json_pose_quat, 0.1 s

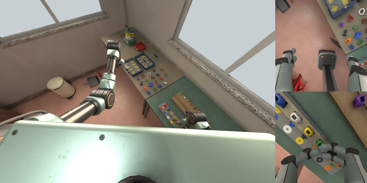R 255 -358 44, 1 0 -100, -5 -100 0, 0, tips 0 -10 130, 12 7 131, -12 6 130. L 598 165 262, 0 0 -100, 0 -100 0, 126, tips 0 75 145, 12 -74 147, -12 -74 147. Base. Camera 117 2 853, 47 2 -88, 5 -100 0
{"right": {"position": [0.255, -0.358, 0.044], "rotation": [0.001, -1.000, 0.023, -0.003], "gripper": 0.000, "thumb": [0.000, -0.010, 0.130], "index": [0.012, 0.007, 0.131], "middle": [-0.012, 0.006, 0.130]}, "left": {"position": [0.598, 0.165, 0.262], "rotation": [0.000, -1.000, 0.000, 0.001], "gripper": 0.126, "thumb": [0.000, 0.075, 0.145], "index": [0.012, -0.074, 0.147], "middle": [-0.012, -0.074, 0.147]}, "base": [0.000, 0.000, 0.000]}

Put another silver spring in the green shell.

{"right": {"position": [0.254, -0.358, 0.042], "rotation": [0.000, -1.000, 0.028, 0.002], "thumb": [0.000, -0.010, 0.129], "index": [0.012, 0.006, 0.130]}, "left": {"position": [0.598, 0.164, 0.262]}}
